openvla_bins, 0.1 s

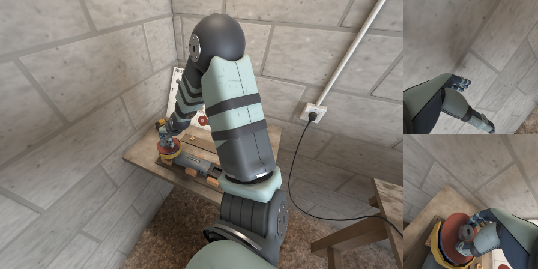R -149 37 689, 0 71 70, -71 -49 50, 41, tips 13 13 105, 20 66 105, 5 67 105, -8 34 55. L -465 228 303, -6 71 70, 85 40 -34, 81, tips 13 11 103, 18 -89 104, 3 -90 105, -10 -90 102. Base. Head -58 45. Camera 630, 0 -71 -70

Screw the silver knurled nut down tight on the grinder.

128 128 128 128 98 99 129 128 128 128 128 128 128 128 128 128 128 128 128 128 128 128 128 128 128 255 128 128 128 128 128 128 128 128 128 128 128 128 128 128 128 128 128
